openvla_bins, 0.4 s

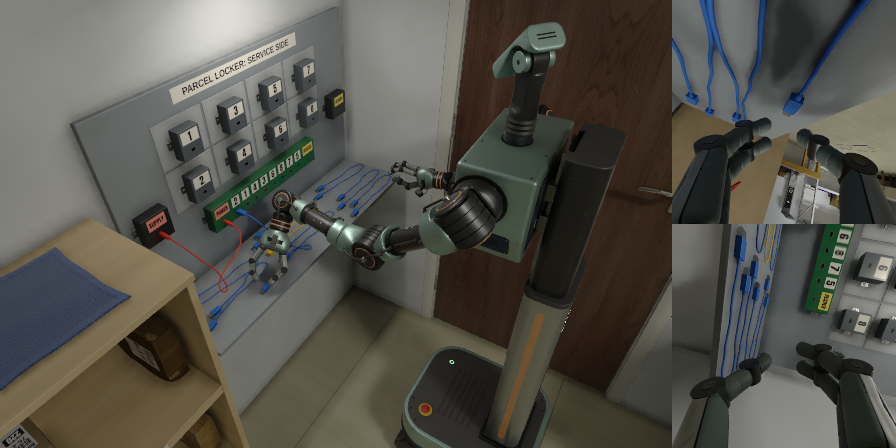R 208 -172 1657, -86 -16 49, -29 -63 -72, 26, tips 0 -22 145, 12 21 147, -12 21 147. L -212 161 1390, -29 96 -6, 96 29 -1, 27, tips 0 23 145, 12 -22 147, -12 -21 146. Base. Camera 1849, -5 -78 -62

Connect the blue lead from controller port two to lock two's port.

128 128 128 128 128 128 54 128 128 128 128 128 128 128 128 128 127 129 128 127 127 128 55 128 128 128 128 128 128 128 128 128 128 128 128
